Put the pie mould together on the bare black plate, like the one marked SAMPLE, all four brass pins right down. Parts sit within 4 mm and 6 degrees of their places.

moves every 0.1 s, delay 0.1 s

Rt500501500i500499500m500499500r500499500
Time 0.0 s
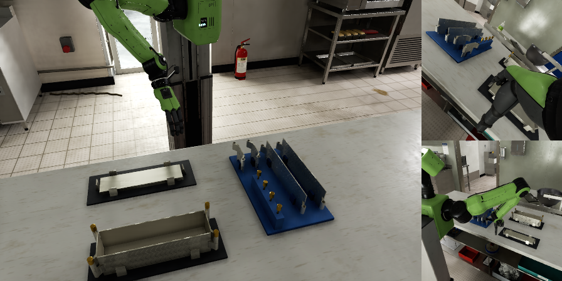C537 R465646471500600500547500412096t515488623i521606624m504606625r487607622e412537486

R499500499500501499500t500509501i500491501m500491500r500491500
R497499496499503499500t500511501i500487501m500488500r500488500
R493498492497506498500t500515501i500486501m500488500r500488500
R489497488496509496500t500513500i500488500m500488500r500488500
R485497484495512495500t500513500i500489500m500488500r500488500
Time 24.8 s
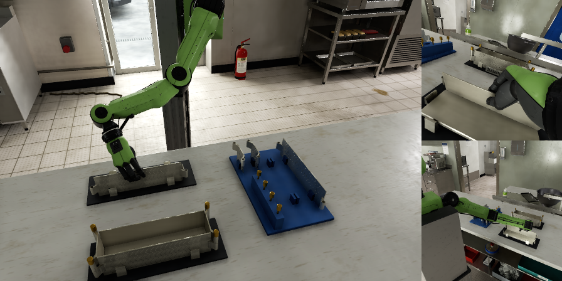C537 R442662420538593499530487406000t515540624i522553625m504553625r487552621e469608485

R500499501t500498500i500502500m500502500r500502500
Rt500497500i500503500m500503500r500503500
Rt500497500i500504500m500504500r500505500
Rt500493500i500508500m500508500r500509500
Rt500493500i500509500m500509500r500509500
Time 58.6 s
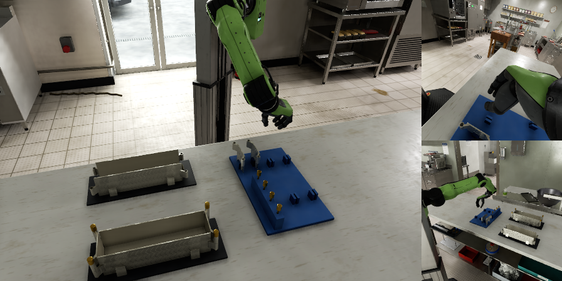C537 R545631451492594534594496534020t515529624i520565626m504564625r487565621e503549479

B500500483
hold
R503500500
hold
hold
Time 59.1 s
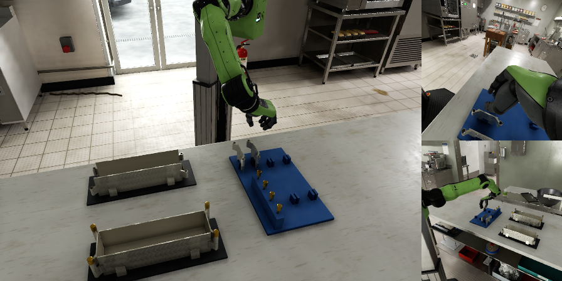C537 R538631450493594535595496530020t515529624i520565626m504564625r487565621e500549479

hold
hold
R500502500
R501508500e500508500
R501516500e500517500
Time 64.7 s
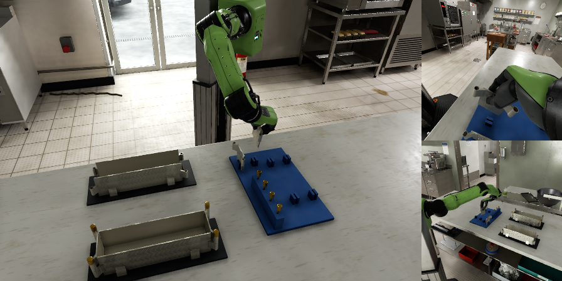C537 R539635450491589545595495530000t516541624i522554625m503553625r487552621e502565480

hold
R502499498499502499500
R504498495497504498500
R507497490495506496500t501519492i498488495m501495498
R510497486492509494500
R512496481491512493500
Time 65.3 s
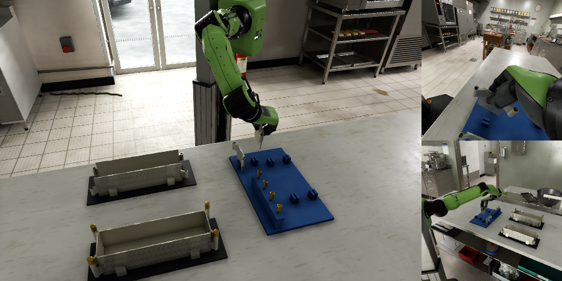C537 R541634447498591541597492523000t516541624i521554625m504553625r487551621e498564480

R513495478490514492500
R514494477490515491500
R513494476491516490500
R512496477492517490500
R511498477493517491500
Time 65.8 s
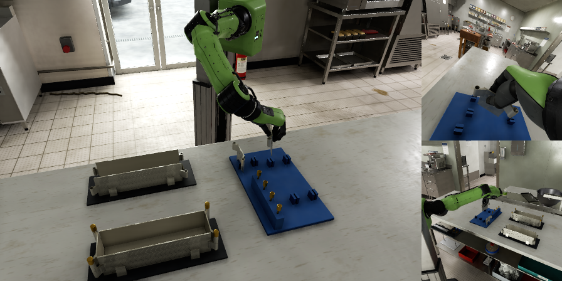C537 R549632434521595522598478499000t515541624i520554625m504553625r487551621e489566483

R510500478493517491500
R508501478494518491500
R507503478495518491500
R505504479496518491500
R504505480496518491500
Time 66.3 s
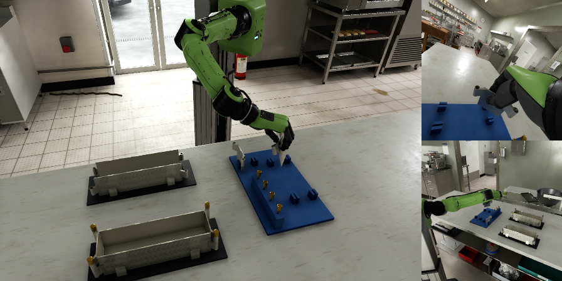C537 R555632422541591502588462472000t515541624i520554625m504553625r487551621e481574485

R502506480497519492500t500519492r501500500
R501506480498519492500
R500505480497519492500
R498504480497519493500
R497504481498519493500
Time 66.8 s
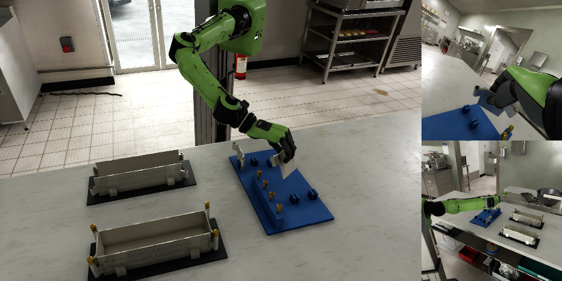C537 R556635410551584482567448446000t515541624i520554625m504553625r488552621e476585487

R496503481499519493500
R495502481499519493500
R493500481499520494500
R492499482499520494500
R492497483499520494500
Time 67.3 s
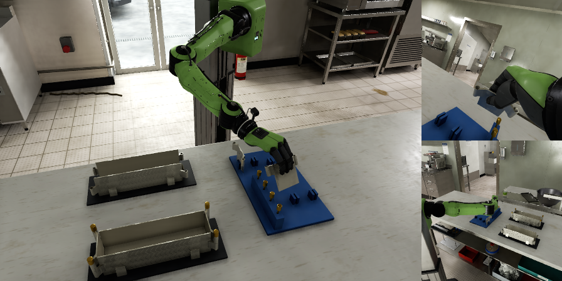C537 R553635399551578462537441428000t515541624i520554625m504553625r488552621e475596489

R491497485499519494500
R490496486500519494500
R490496487501520494500
R490496489501520495500
R490495491502519495500
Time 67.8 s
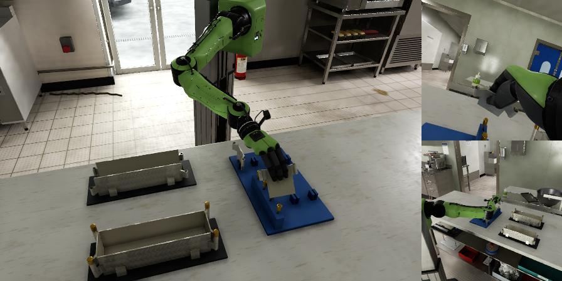C537 R547634390542573446502439421000t515541624i520554625m504553625r488552621e477606490

R489494492503519494500
R489495494504519494500
R490496497505519495500
R490496499506519495500
R490496502506519495500
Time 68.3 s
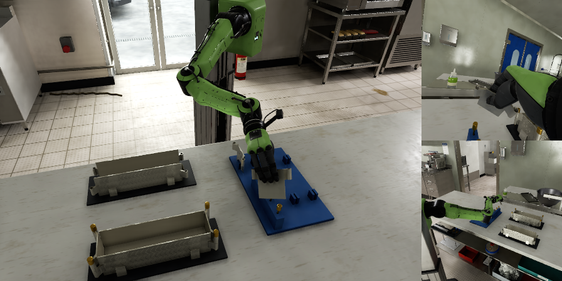C537 R541632387528573438468446422000t515541624i520554625m504553625r488552621e484614490

R490497505507518495500
R490498507508518495500
R491499509509518495500
R493500512510517495500
R495501515511516496500
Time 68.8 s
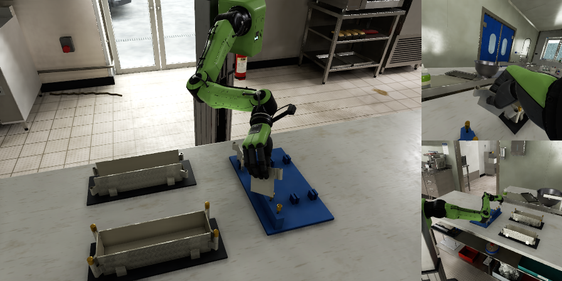C537 R535632390515580442438462431000t515541624i520554625m504553625r488552621e494619488

R497501517512516496500
R498501519512516495500
R500501521513515495500
R501501522513513496500
R502499520512511497500t501518493i500487494m501496498r499500500
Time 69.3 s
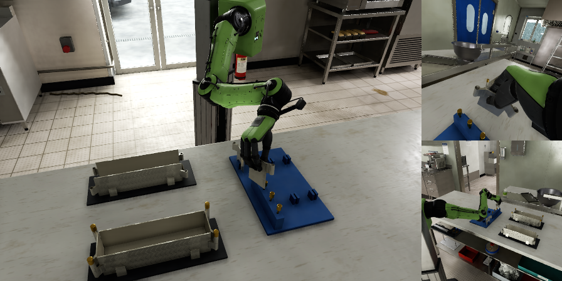C537 R534633401508590458418482445000t515541624i520554625m504553625r488552621e505620486

R503499518510509497500
R503499513507506498500
R502500508504503499500
R501499504502502500500
R500499501501501500500
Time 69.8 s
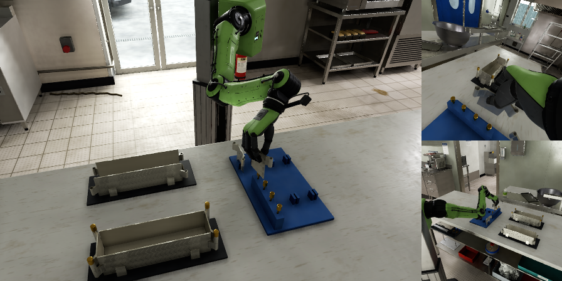C537 R535633408507595470412492454000t515541624i520554625m505553626r487552621e510620486

hold
hold
hold
B492500497
B479500493
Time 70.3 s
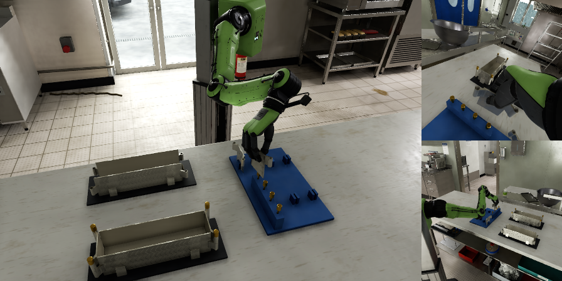C537 R535633408507595470411493454000t515541624i520554625m505553626r487552621e509620486

B465500489
B453501486
R497497503 B444501483
B439501483
B439501483
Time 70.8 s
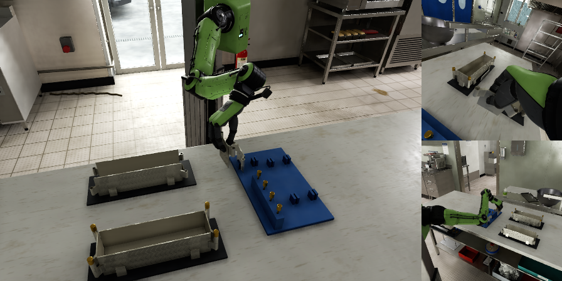C537 R503633423506595470409493459000t515541624i520554625m505553626r487552621e482620502

R501499500500500500500 B444501483
B452501485
B462500489
R503501499 B476500494
B490500497
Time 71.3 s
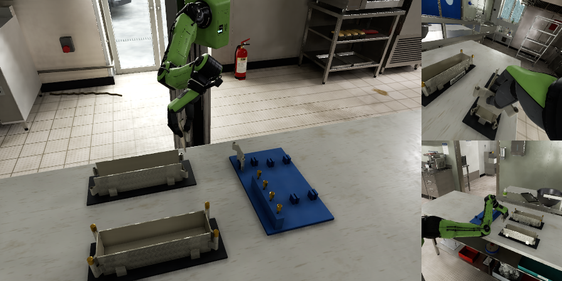C537 R475632438505595469407493463000t515541624i520554625m505553626r487552621e458620518

hold
hold
hold
hold
hold
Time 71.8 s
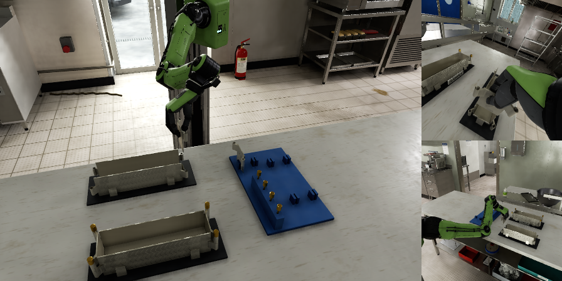C537 R475633438505595470407493464000t515541624i520554625m505553626r487552621e457620518

Ri500488495r501498499
hold
hold
hold
hold
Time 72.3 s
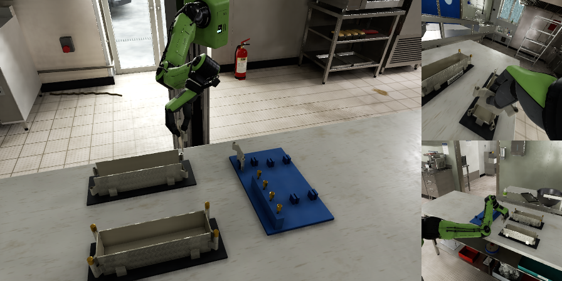C537 R475633438504595470407493464000t515541624i521554625m505553626r488552621e457620518

hold
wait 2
R500505500
R501511499501501499500
R501519498501502499500
R502525498501502499500
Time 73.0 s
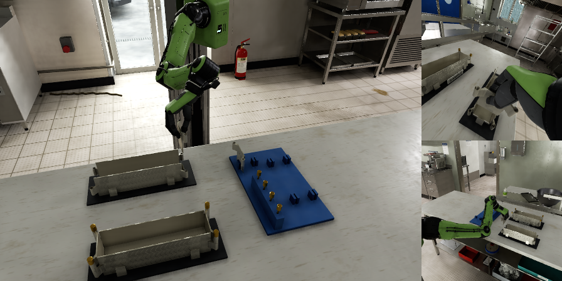C537 R475636438505595470407494464000t515541624i521554625m505553626r488552621e458621518

R501528498
R500525499
R499522499500501500500
R499520499
R500515500500500500500
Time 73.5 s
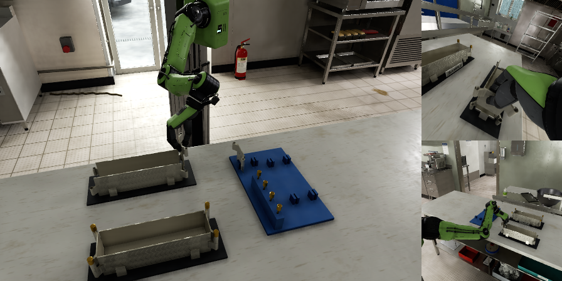C537 R475650437505596471406495466000t515541624i521554625m505553626r488552621e458625521

R500510500
R500504500
hold
hold
hold
hold
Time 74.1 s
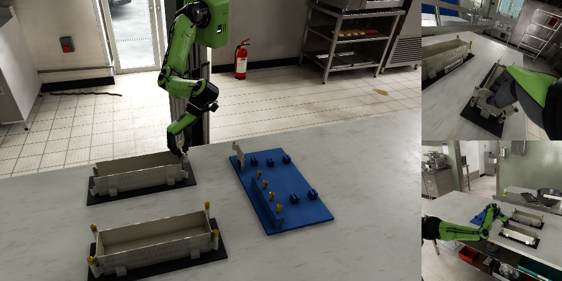C537 R475653437506596471406495466000t515541624i521554625m505553626r488552621e458626521

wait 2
R499500500
R497500500500499501500
R496502500
R497503500
R498505500
R499506500500500500500
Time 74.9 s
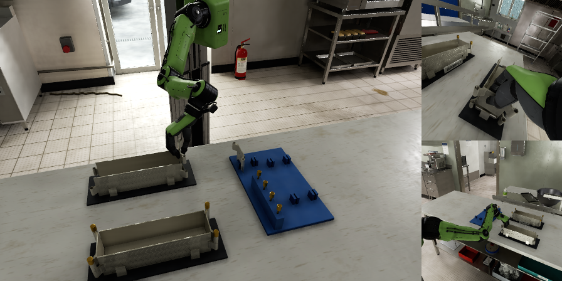C537 R473655436505596471406494465000t515541624i521554625m505553625r488551621e457627522

R501506500
R502504500501500499500
hold
hold
hold
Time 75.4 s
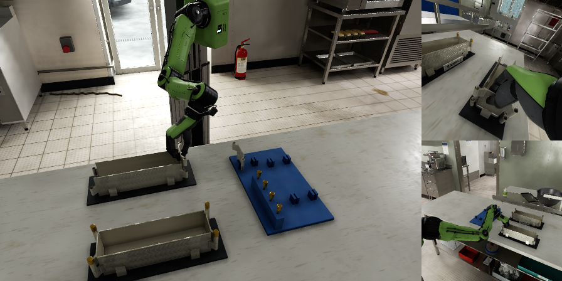C537 R474657436505596472406495465000t515541624i521554625m505553625r488552621e458627522

R500502501
R500508500e500508500
R500513500t502518493m499496498e501514499
R501514500e501515499
R500508500e500509500
hold
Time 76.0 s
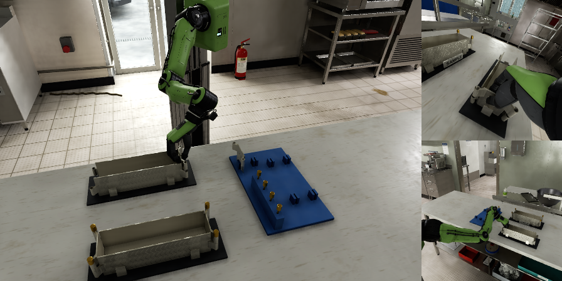C537 R474662436505596472406495465000t516541624i521554625m503553625r488552621e458632522

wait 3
Rt501512496i500492497m501498499r500499500
Rt500503499i500498499m500499500r500499500
R500499501t500499500i500501500m500501500r500501500
Rt500498500i499502500m499502500r500503500
Rt500497500i500503500m500504500r500504500
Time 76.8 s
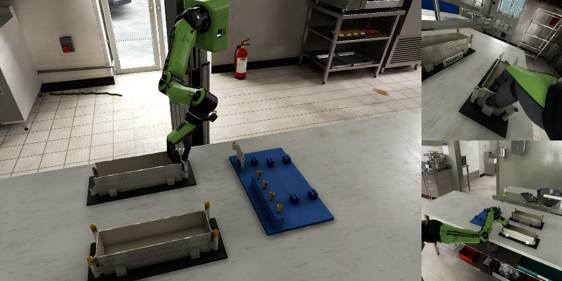C537 R474662436505596472406495465001t516539625i521556625m503554626r488553621e458632522

Rt500495500i500505500m500506500r500507500
Rt500491500i500508500m500510500r500509500
Rm500507500r500509500
Ri500504500m501505500
hold
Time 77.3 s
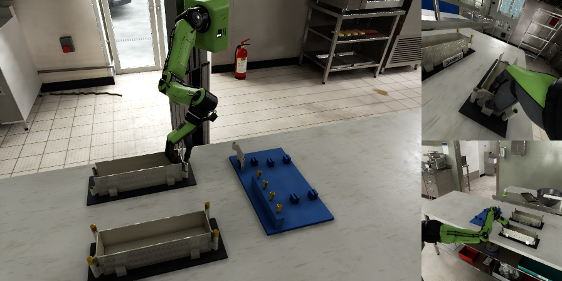C537 R474662437505596472406495465019t515530625i521564625m503564626r488564621e458632522

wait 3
Rt499500500
R500498500
R500493500
R500488500
R500483500500500500500
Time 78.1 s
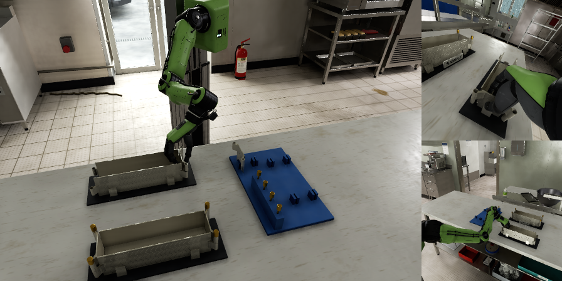C537 R474659436505596472406495465021t515529625i521564625m504565626r488565621e458631521

R500478500501501500500
R498471500
R494469500502503499500
R485475499506508498500
R476483499510512496500
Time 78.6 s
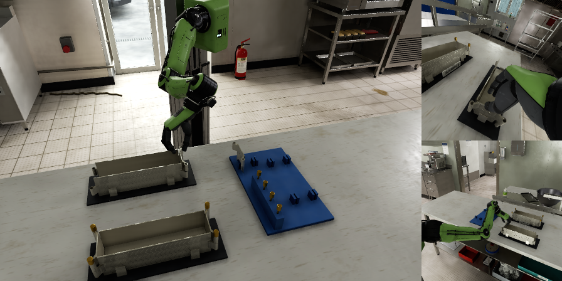C537 R471646436505597476404498471021t515529625i521564625m504565626r488565621e460624517

R472492500511514495500
R473498503511514495500
R474500505511513495500
R476499506510512495500
R480499507508510495500
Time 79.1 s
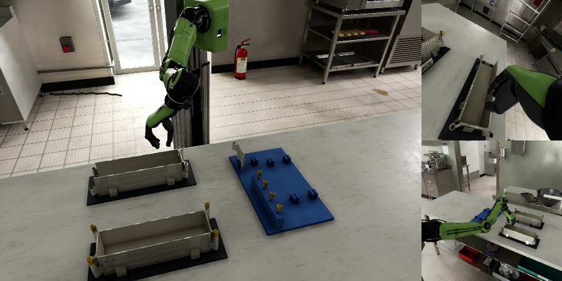C537 R457644438511599494401511496021t515529625i521564625m504565626r488565621e462613512

R485500506506507496500
R490500505504505498500
R494500503502503499500
R498500502
hold
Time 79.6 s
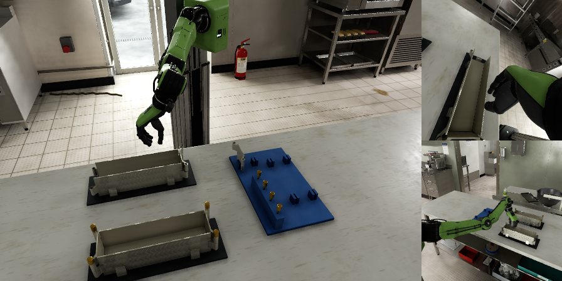C537 R452644440515599500401515505021t515529625i521564625m504565626r488565621e462609511

R501500500500500500500
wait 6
B500500502
B500500511
B500500527
R503499500 B500500544
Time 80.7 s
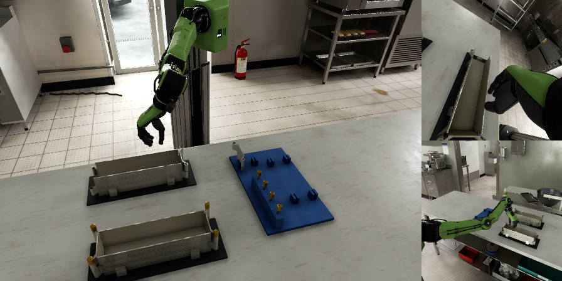C537 R456644440515599501401515503021t515529625i521564625m504565626r488565621e466609510

B500500557
R504500501 B500500566
B500500569
B500500568
B500500562
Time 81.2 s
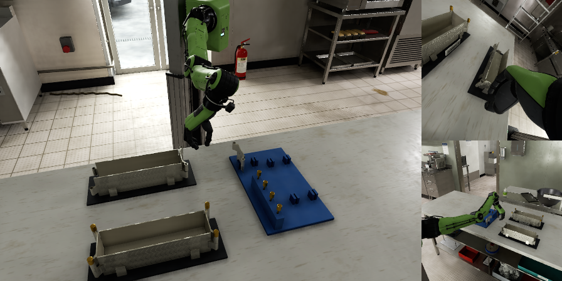C537 R502644438515599504403515481021t515529625i521564625m504565626r488565621e496609509

B500500551
R499499500 B500500537
R498499499 B500500520
hold
R497500499
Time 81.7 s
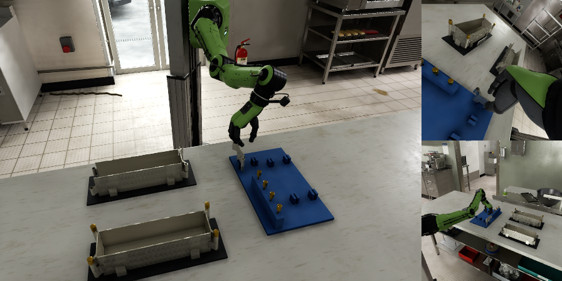C537 R530644442514599506407515467021t515529625i521564625m504565626r488565621e511609511

hold
hold
hold
hold
hold
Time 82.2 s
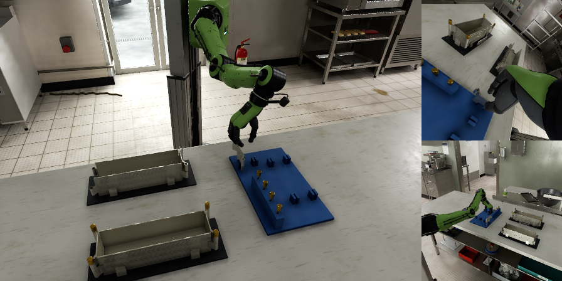C537 R529644442514599506406515468021t515529625i521564625m504565626r488565621e511609511

hold
R499505501499501502500t500503500m500499500r500497500
R498511502498502504500t501509498i500496499m500497499
R497518504496503506500t500503500i500499500m500499500
R496521504494504506500t501508498i500495499m500497499
R497519503492504505500t500497501i500499501m500498500
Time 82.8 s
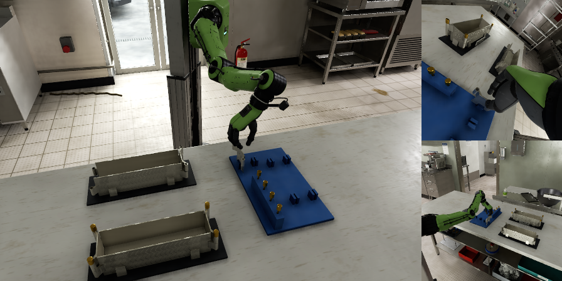C537 R528650443508600501405508470013t515535624i521562625m504563625r488562621e509615512

R499516502492503504500t500504499i500498500
R500516502t499496501i500501501
R500516501499501501500
R500514501
R500511500
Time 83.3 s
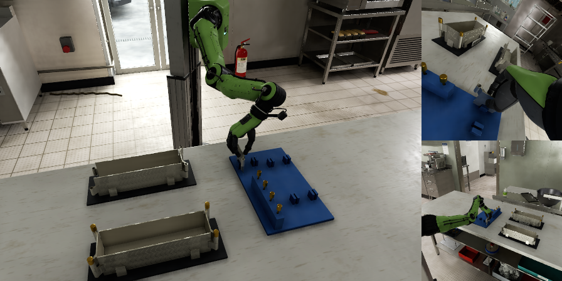C537 R527659443503600492403501474013t515534624i521562626m504561625r488562621e508620514

R500506500t500499500
hold
hold
Rt500504500i500495500m500496500r500497500
Rt500505500i500494500r500496500
Ri500493499m500495500r500496500
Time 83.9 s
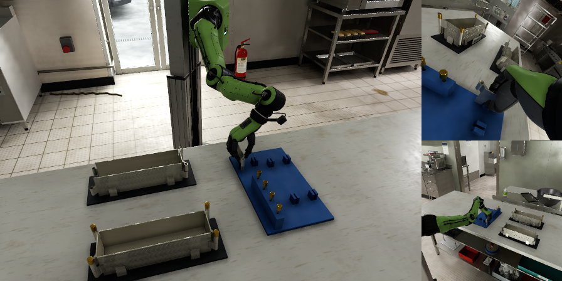C537 R527661443503600492403501474010t515534624i521559626m504560625r488561621e508621514

Rt500505500i500493499m500495500r500496500
Rt500504500i500494500m500495500r500496500
Rt500504500i500498500m500495500r500496500
Rt501504499i500498499m500500499r500492500
Rt501511495i500493496m500498498
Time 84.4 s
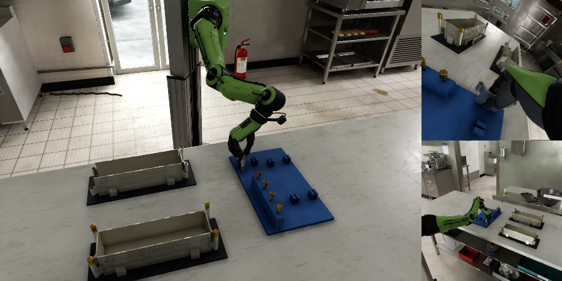C537 R527661443503600492403501474000t515538625i521553626m504554626r488555621e508621514

Rt502519492i499491495m500497497
Rt502521491i499490494m500496498
Ri499489495m500496498r501495498
Rt502519493
R501499501i499488495
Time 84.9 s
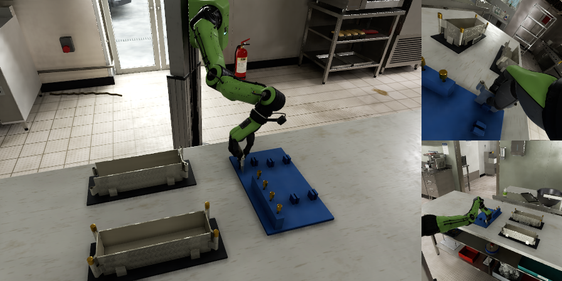C537 R527661443503600493404501474000t515540624i521553625m504553624r487552623e508621514

Rt502518493
R501498500
hold
R500496501
R500493501
R500490501499500500500r501494497
R500487501
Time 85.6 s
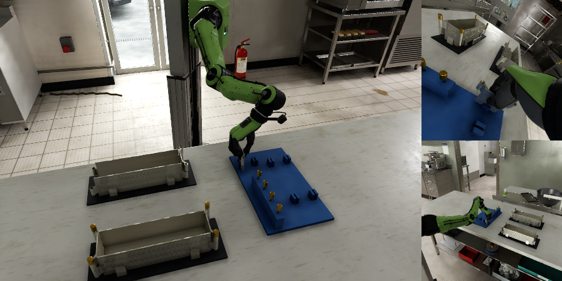C537 R527659443503600492404501474000t515540624i520553625m504553624r487552623e508620514

R500485501500500500500
R500486500503499499500
R500487500505499498500
R500486499508498497500
R499483498510497495500
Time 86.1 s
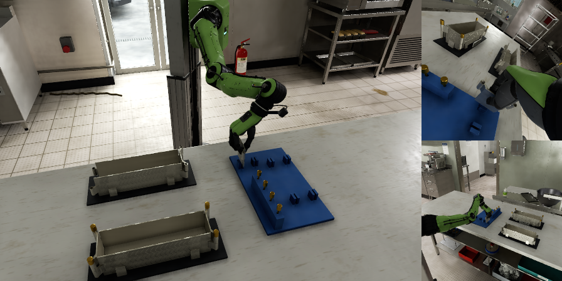C537 R527652443505600497404504472000t515540624i520554625m504553624r488550621e509616512

R498477497512497492500
R498473497513497489500
R499468497511495486500
R502467495507492486500
R506473491500489491500t501518493i500486495m500497500
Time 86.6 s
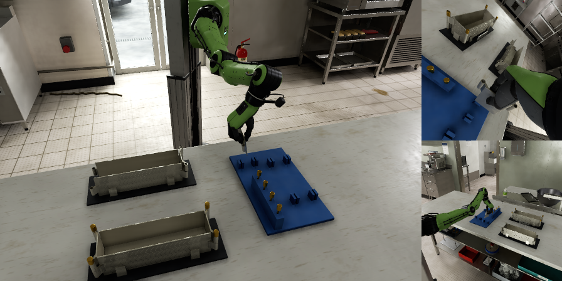C537 R527639442523595519410528468000t515540624i520554625m504552624r488550621e512598509

R511484488494486496500
R516493486491484500500
R517499487490483502500
R517501488490483503500
R517501489490484503500
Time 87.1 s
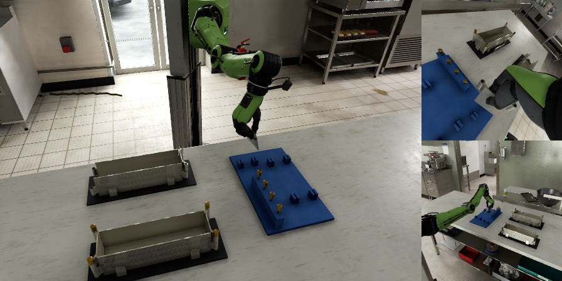C537 R534633435522597514424526441000t516540624i522553626m504552625r488550621e513600509

R517500489490484503500
R517500489490484503500
R518499490489484504500
R518499490489484504500
R518498491490485503500
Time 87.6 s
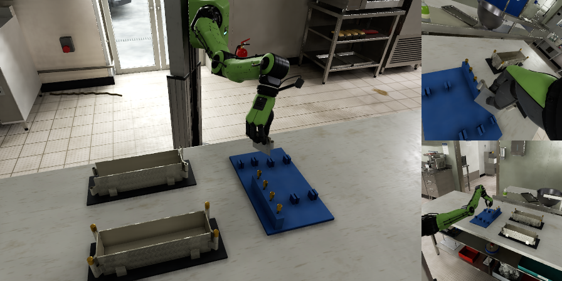C537 R543633429513599501444508417000t516540624i522553626m504552625r488550621e513607511

R518498492490486503500
R516497494491488503500t499518493i498487494m501497498
R513497495493490502500
R509498497495493501500
R505499498497496501500
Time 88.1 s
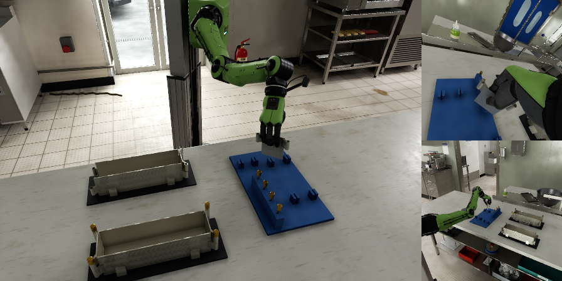C537 R550632425510599488465492407000t515540624i522553626m504552625r488550621e513611512

R502499499
hold
hold
R500499501500500500500 B501500498
B503500490
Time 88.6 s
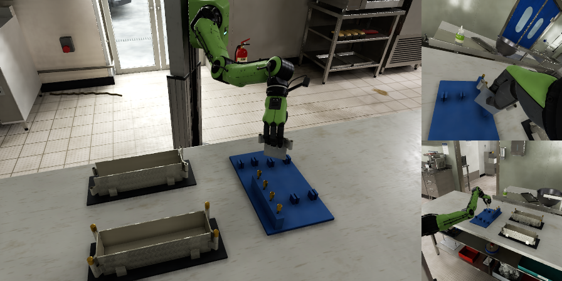C537 R551632425510599486467490406000t515540624i522553626m505552625r488550621e513611512

R500500500 B507500479
B511500467
R499500499 B514499457
R499500499 B517499447
B520499439
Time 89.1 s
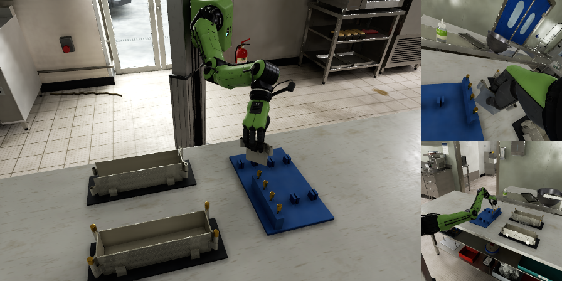C537 R528632416507599485455490411000t515540624i522553626m505552625r488550621e502611507

R499499500 B523499432
B525498427
B526498423
R499500500 B526498421
B526498421
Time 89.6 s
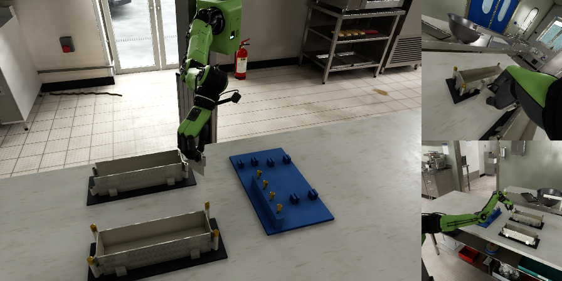C537 R479632407503599484432490427000t515540624i522553626m505552625r488550621e478611502

B526498421
B526498424
B524498429
B522498434
B519499442
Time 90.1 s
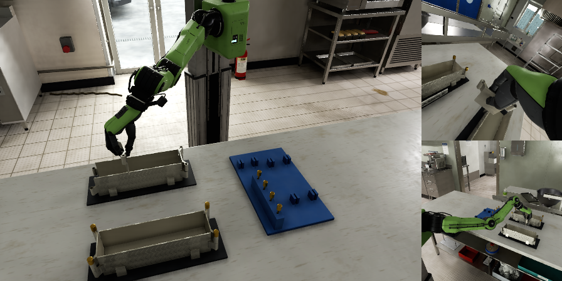C537 R428632412499599484415490448000t515540624i522553626m505552625r488550621e454611504

R501499502 B517499450
R502499501 B514499459
B510499468
B506499480
R501499501i498486494m500498499
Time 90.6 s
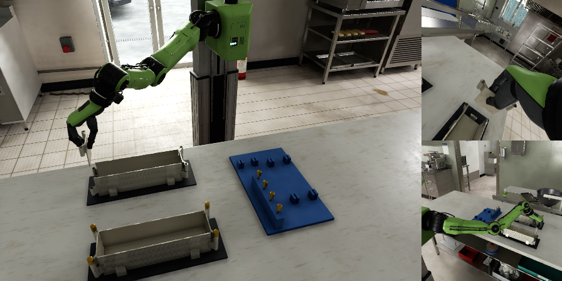C537 R404632420497599484409490461000t515540624i522553626m505552625r488550621e442611508

R503499501
hold
hold
R499500500
hold
